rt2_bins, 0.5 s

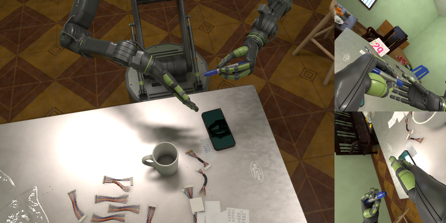R 578 22 965, -3 100 6, 69 6 -72, 30, tips 57 103 75, 26 143 97, 4 153 102, -18 145 98, -40 123 85. L 569 103 970, 17 -98 -12, -99 -17 -1, 4, tips 15 -39 123, 25 -57 126, 5 -58 125, -10 -43 56, -22 -42 51. Camera 1113 -129 1689, -51 5 -86, 16 99 -4

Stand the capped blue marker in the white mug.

0 128 128 128 128 128 128 0 95 38 167 126 100 148 130 91 146 134 44 107 143 61 110 128 128 128 128 128 128 255 128 128 128 128 128 128 128 128 128 128 128 128 128 128 128
